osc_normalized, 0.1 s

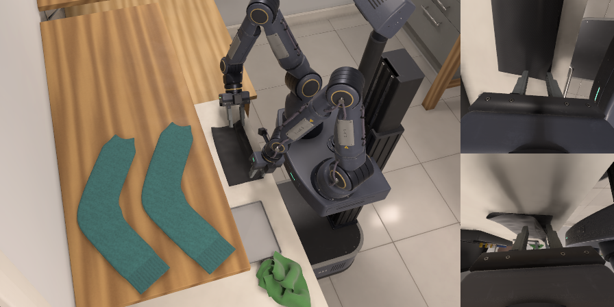R 312 -204 29, 10 71 -70, -99 1 -14, 36. L 310 31 24, 26 -10 -96, -97 0 -26, 36. Base. Camera 724 866 1466, -20 -54 -82, -95 30 3

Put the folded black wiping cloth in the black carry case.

[-0.031, -0.008, 0.040, 0.000, 0.000, 0.000, 0.34, -0.027, 0.000, 0.040, 0.000, 0.000, 0.000, 0.34, 0.000, 0.000, 0.000]
